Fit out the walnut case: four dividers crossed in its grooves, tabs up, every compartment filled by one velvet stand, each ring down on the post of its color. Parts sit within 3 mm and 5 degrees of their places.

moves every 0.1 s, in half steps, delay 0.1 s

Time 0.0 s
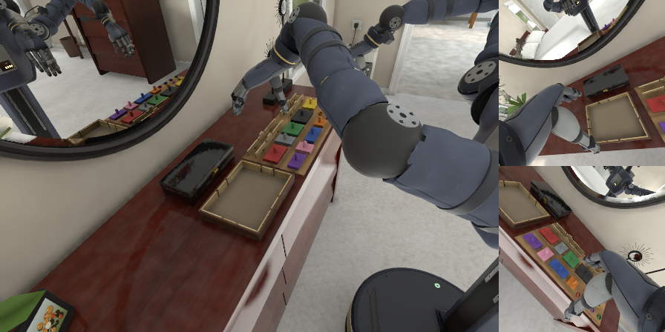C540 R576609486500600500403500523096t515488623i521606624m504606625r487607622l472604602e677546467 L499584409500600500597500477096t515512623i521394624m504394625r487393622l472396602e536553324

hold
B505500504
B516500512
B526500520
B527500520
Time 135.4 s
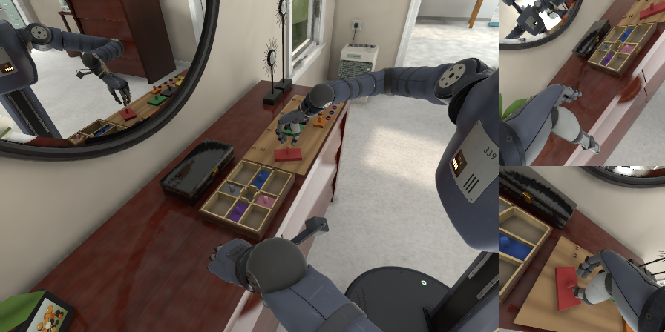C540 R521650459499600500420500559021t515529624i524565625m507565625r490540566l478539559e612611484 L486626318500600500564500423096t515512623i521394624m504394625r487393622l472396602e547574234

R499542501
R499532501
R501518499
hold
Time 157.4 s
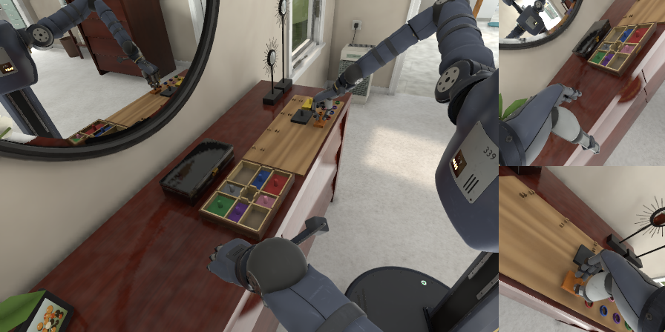C540 R561657508500600500413500549010t515535625i524559625m506559626r490540566l479539560e643557484 L486626318500600500564500423096t515512623i521394624m504394625r487393622l472396602e547574234

Rt500501500i500495500m500499500
Rt500503499i500499500m500498499
Rt501508497i499498499m500496498r500500499l500500499
Rt501511497i499497498m500495498r500500497l500500497
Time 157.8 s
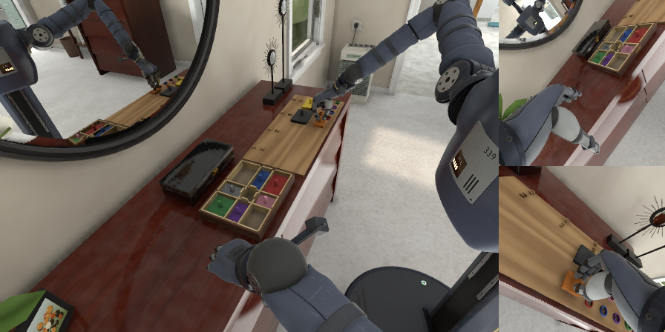C540 R562657508500600500413500549007t515535625i524557626m506558626r490540566l479539560e643557484 L486626318500600500564500423096t515512623i521394624m504394625r487393622l472396602e547574234

Rl501500497
Ri499496499r500500497
Rm500495498r500500497l501501497
hold
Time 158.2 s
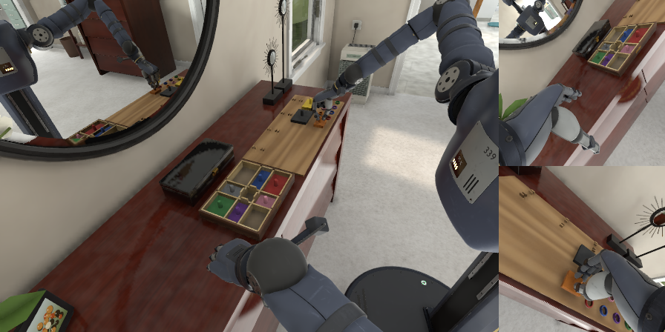C540 R562657508500600500413500549006t515536625i524557626m506558626r490540562l479539556e643557484 L486626318500600500564500423096t515512623i521394624m504394625r487393622l472396602e547574234

Ri499495498r500500497l500500498
Rr500501497l500500498
R500498500
R500488500
R500474500i499496499r500501498l500501499
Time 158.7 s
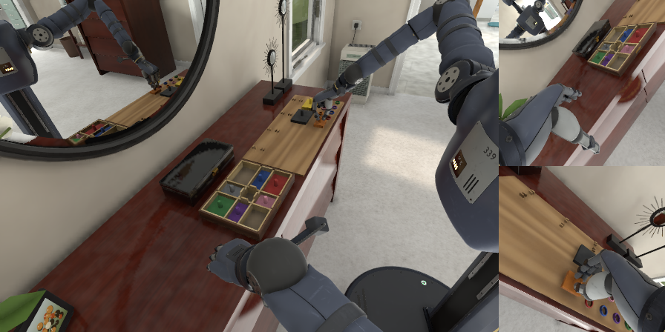C540 R562656508500600500413500549006t515536625i524557625m506558626r490541559l479540553e643556483 L486626318500600500564500423096t515512623i521394624m504394625r487393622l472396602e547574234

R497452494
R491438487
R474444464500500497500r500501499l500501499
R454460439
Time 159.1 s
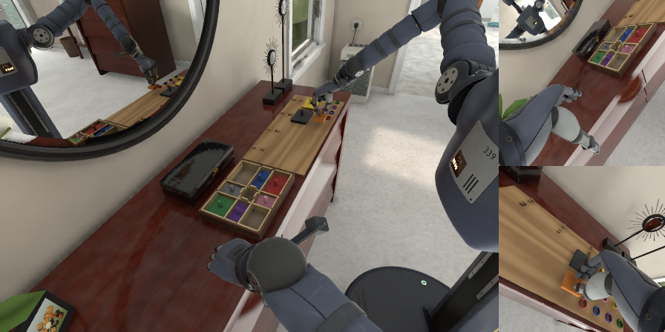C540 R560646507500600501413500549006t515536625i524557626m506558626r490542557l478541552e643549480 L486625318500600500564500423096t515512623i521394624m504394625r487393622l472396602e547574235

R440480422500500494500
R436492417t500510497i499495498m500494498
R433500414502498496500t500511496m500494497
R432502413502498496500t501512496i499494498m499493497
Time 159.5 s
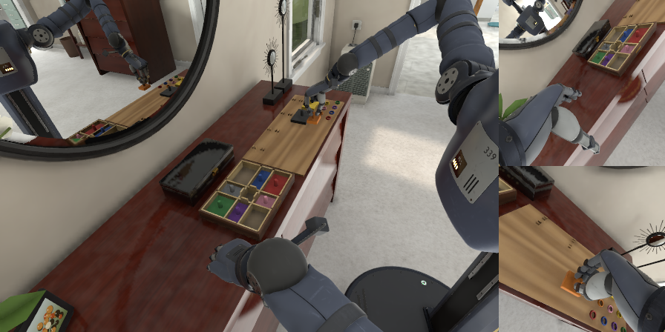C540 R548642490504600501413503549006t515536625i523557626m507558626r490542556l478541551e639561486 L486626318500600500564500423096t515512623i521394624m504394625r487393622l472396602e547574234

R436504414
R438504419502500496500r499501499e436686513
R438502419
R434502412502500496500
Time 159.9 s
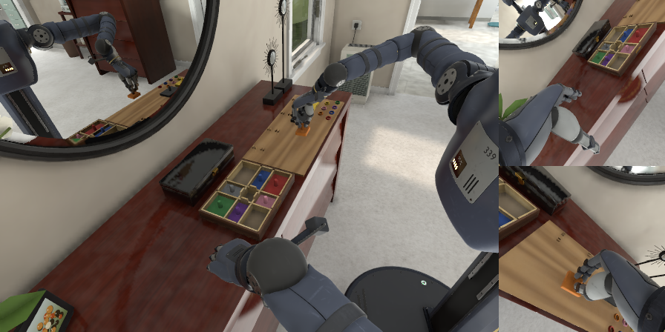C540 R534642471506600502412505548006t515537625i524556626m506557626r490543556l478541551e625597489 L486625318500600500564500423096t515512623i521394624m504394625r487393622l472396602e547574234

R432504410502500496500e382612462
R432502410502500496500e380576456
R435500410503500494500t500508498i499496499m500495498e381556449
R435502410e387546441
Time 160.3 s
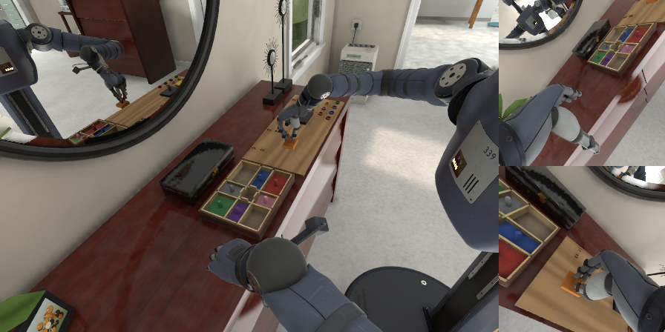C540 R519643452510600503413507548006t515536625i524556626m506557626r489543556l478541551e600616479 L486626318500600500564500423096t515512623i521394624m504394625r487393622l472396602e547574234

R434502412502498496500e395532437
R434504412502498496500t501509497e400520435
R434502412502500496500
R435502413
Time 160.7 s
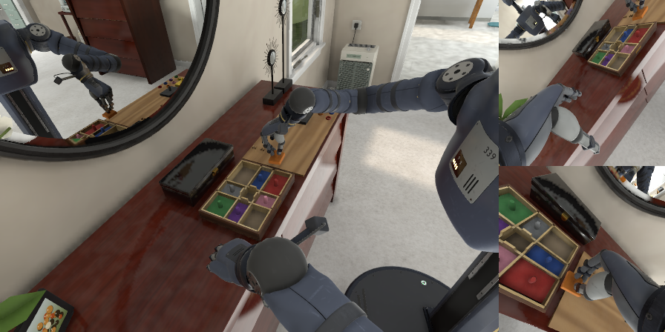C540 R505643433513599504413510548006t515536625i524556626m506557626r489543556l478541551e577621465 L486626318500600500564500423096t515512623i521394624m504394625r487393622l472396602e547574234

R435502413500500497500
R436502414502500496500
R442502423
R451502436501498499500t501511497i499495498
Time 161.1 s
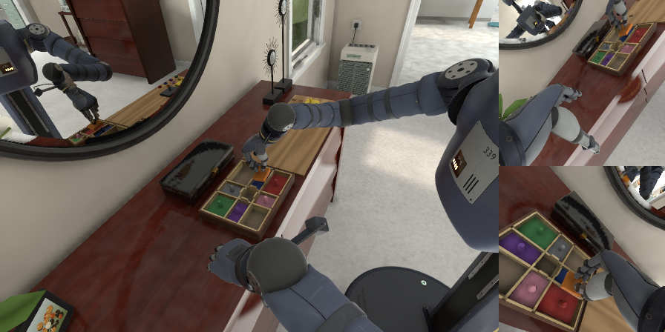C540 R491644415517598505413512548006t515536625i524556626m506557626r489543556l478541551e561620448 L486626318500600500564500423096t515512623i521394624m504394625r487393622l472396602e547574234

R465500454t501512496m500494497
R477500470500500500500t501510497
R489500485t500509497i499496498m500495498
hold
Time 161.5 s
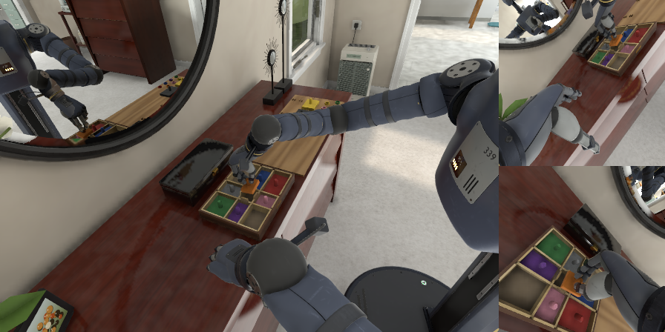C540 R484644405518598506413513548006t515536625i524556626m506557626r489543556l478541551e556619440 L486626318500600500564500423096t515512623i521394624m504394625r487393622l472396602e547574234

hold
hold
R500500500
R500502500
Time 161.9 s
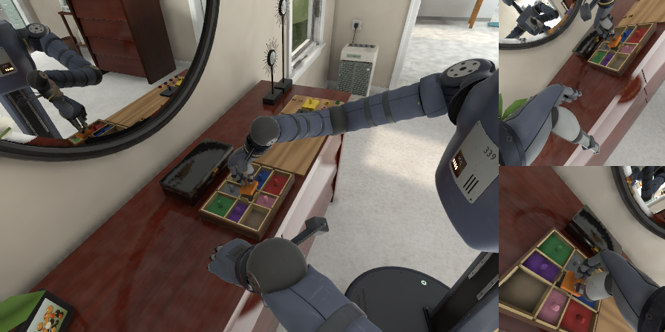C540 R484644405517598506413513548006t515536624i523556625m506557626r489543556l478541551e556619440 L486626318500600500564500423096t515512623i521394624m504394625r487393622l472396602e547574234

R500508497504504502500
R501514499
R501514499
R497512500
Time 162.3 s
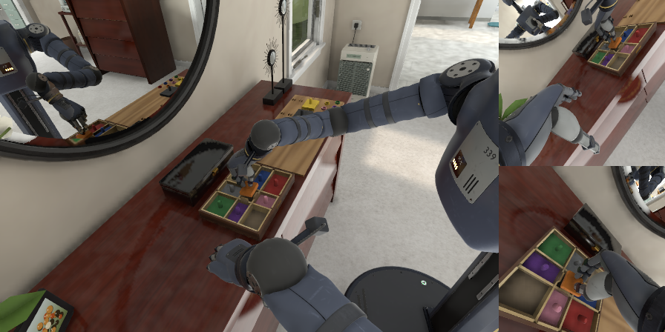C540 R484646405517598507414511550006t515536624i523556625m506557626r489543556l478541551e556620440 L486626318500600500564500423096t515512623i521394624m504394625r487393622l472396602e547574234

R493508498
R496508498500500506500
R506512500497500517500e522516523
R513522505492500524500
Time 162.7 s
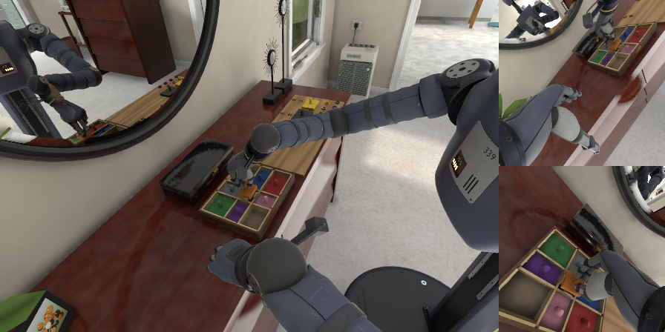C540 R483649405511599506413507550006t515536624i523556625m506557626r489543556l478541551e558622441 L486626318500600500564500423096t515512623i521394624m504394625r487393622l472396602e547574234

R514536506492500524500
R511538503494500517500
R506528500
R500514500
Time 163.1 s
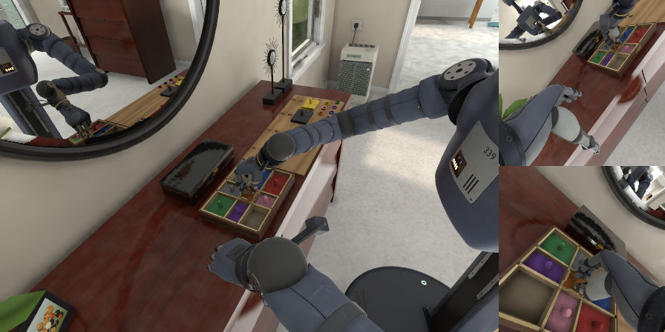C540 R485656405499600502413498549006t515536624i523557625m506557626r489543556l478541551e565628446 L486625318500600500564500423096t515512623i521394624m504394625r487393622l472396602e547574234

R500506500
hold
hold
hold
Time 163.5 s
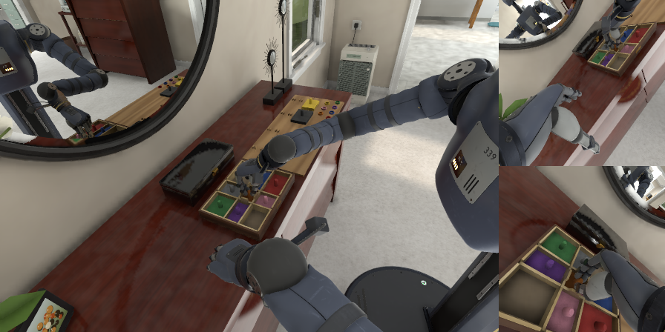C540 R485656405499600502413498549006t515536624i523557625m506557626r489543556l478541551e565628446 L486626318500600500564500423096t515512623i521394624m504394625r487393622l472396602e547574234

R500500500t501507498i500497499m500496498
R500498500t500503499i500499499m500498499
Rt500499500i500501500m500501500
R500494500
R500482500t500498500i500502500m500502500
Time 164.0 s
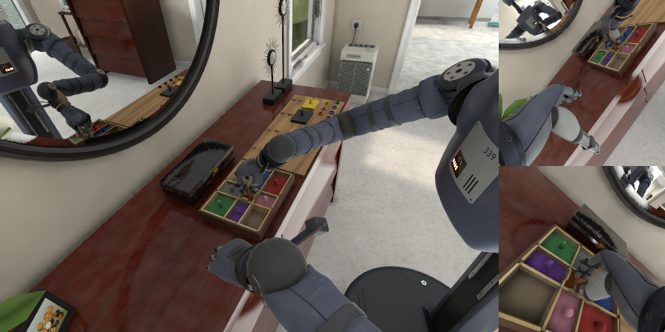C540 R485656405499600502413498549008t515535625i524558625m506559626r489543556l478541551e565628446 L486626318500600500564500423096t515512623i521394624m504394625r487393622l472396602e547574234

R501468504t500497500i500503500m500503500
R512456524t500493500i500507500m500507500r500499502l500500502
R524456546t500495500i500505500m500505500r500497503
R536470570r500498506l501498505e538486561
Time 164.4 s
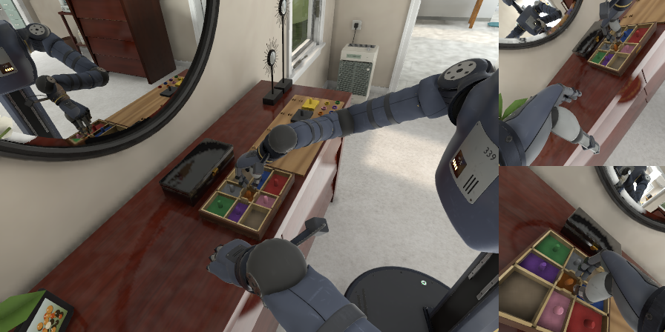C540 R487647410499600502413498549020t515529625i524564625m506565626r490542558l478541553e566625450 L486626318500600500564500423096t515512623i521394624m504394625r487393622l472396602e547574234

R545486589r500500504l501499503e557488573
R549496596r500500503l501498504e570490574
R549500596r500500502e574488570
R548502595r500500502l501499503
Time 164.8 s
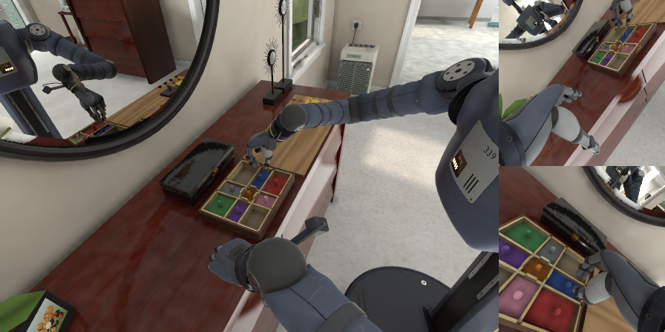C540 R498646430499600502413498549021t515529624i524564625m506565626r490541563l479539557e580623466 L486626318500600500564500423096t515512623i521394624m504394625r487393622l472396602e547574234

R548502595r500500502l500500502
R548502595499498499500r500500502
R549502596
R549502596r500500501
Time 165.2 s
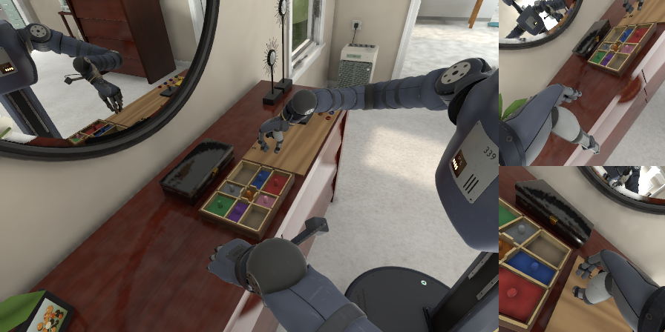C540 R508646451499600501413499549021t515529624i524564625m506565626r490541565l478539559e598617478 L486626318500600500564500423096t515512623i521394624m504394625r487393622l472396602e547574234

R548502595
R548502595e584438539
R548502595
R549502596499500501500
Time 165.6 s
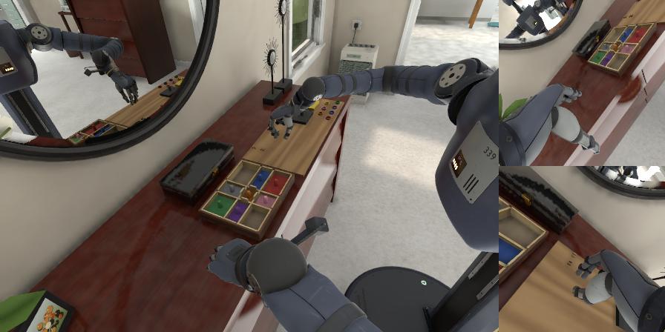C540 R518647472500600501413499549021t515529624i524564625m506565626r490541566l478539559e617605487 L486626318500600500564500423096t515512623i521394624m504394625r487393622l472396602e547574234

R549502596
R548500595
R548502595499500499500
R548502595
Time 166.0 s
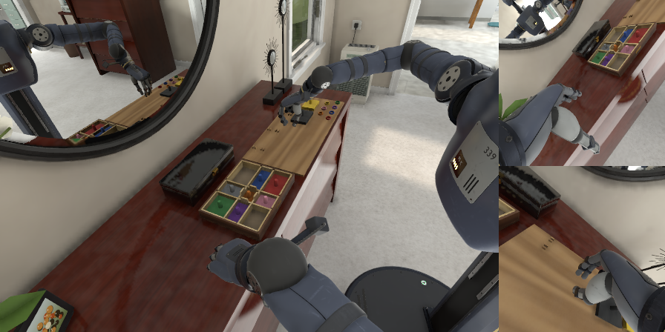C540 R529647492500600500412500548021t515529624i524564625m506565626r490541566l478539559e630587489 L486625318500600500564500423096t515512623i521394624m504394625r487393622l472396602e547574234

R546502596
R548502595500498500500
R548502592
R543500583
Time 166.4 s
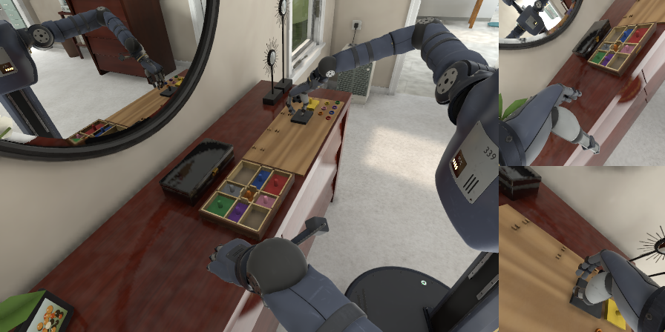C540 R539648513500600500412500547021t515529624i524564625m506565626r490541566l478539559e635573488 L486626318500600500564500423096t515512623i521394624m504394625r487393622l472396602e547574234

R535500569
R525502550
R516502532
R508500514
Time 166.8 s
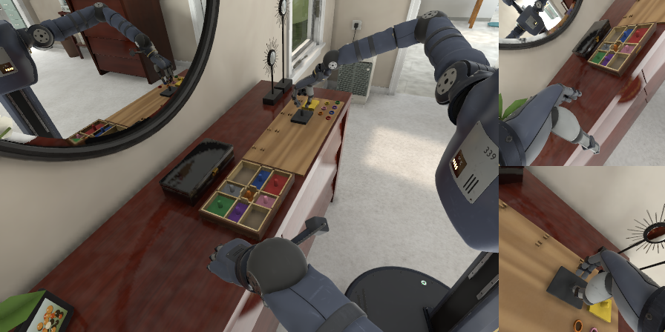C540 R545648524500600500412500547021t515529624i524564625m506565626r490541566l478539559e636570488 L486626318500600500564500423096t515512623i521394624m504394625r487393622l472396602e547574234

hold
hold
hold
R500500500
R500504500
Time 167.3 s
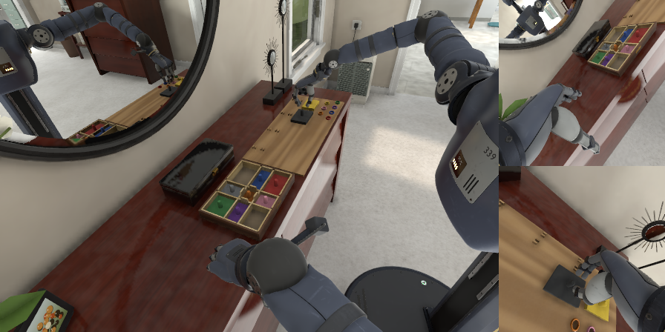C540 R545648525500600500412500547021t515529624i524564625m506565626r490541566l478539559e636570488 L486626318500600500564500423096t515512623i521394624m504394625r487393622l472396602e547574234

R499520499
R497536500
R497540500
R500532500
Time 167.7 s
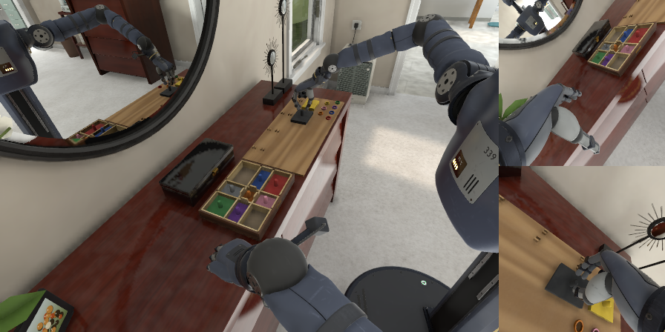C540 R545654525500600500412500547021t515529624i524564625m506565626r490541566l478539559e635574489 L486626318500600500564500423096t515512623i521394624m504394625r487393622l472396602e547574234

R501518499
hold
R500500500
R500500500t500505500i500497500m500495499
Ri500496500m500494499
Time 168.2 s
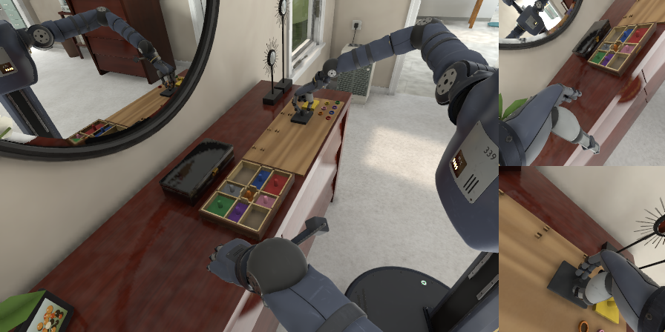C540 R545657525500600500412500547021t515529625i524564625m506565626r490541566l478539559e635575489 L486626318500600500564500423096t515512623i521394624m504394625r487393622l472396602e547574234

Rt500505500i500496500m500494500
Rt500505500i500496500m500496500
Rt500505500i500496500m500495500
Rt500500499i500495500m500499500
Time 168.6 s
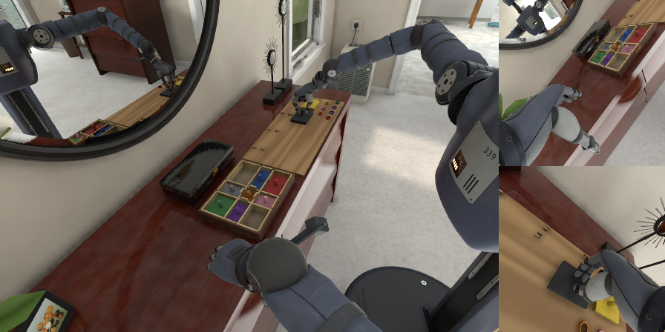C540 R545657525500600500412500547009t515535625i524559625m506558626r490541566l478539559e635575489 L486626318500600500564500423096t515512623i521394624m504394625r487393622l472396602e547574234

Rt500500499i500495500
Rt500504499i499500500m500498499
Rt501510498i499500499m500496498r500500499l501500499
Rt501512497i499498499m500495498r500500497l501500497
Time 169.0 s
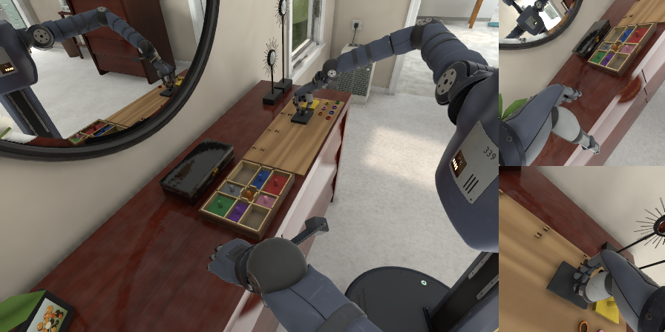C540 R545657525500600500412500547008t515534625i524557626m506557626r490541566l478539559e635575489 L486626318500600500564500423096t515512623i521394624m504394625r487393622l472396602e547574234

hold
Rt500509498i499496499r500500497l501500497
Ri499496498r500500497
Rl501501498
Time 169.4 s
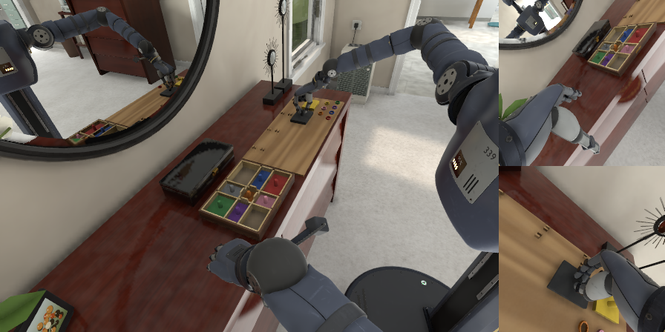C540 R545657525500600500412500547006t515536625i524557626m506558626r490541562l479539556e635575489 L486626318500600500564500423096t515512623i521394624m504394625r487393622l472396602e547574234

Rr500501497l500500498
R500498500
R500488500r500501497l500501498
R500474500
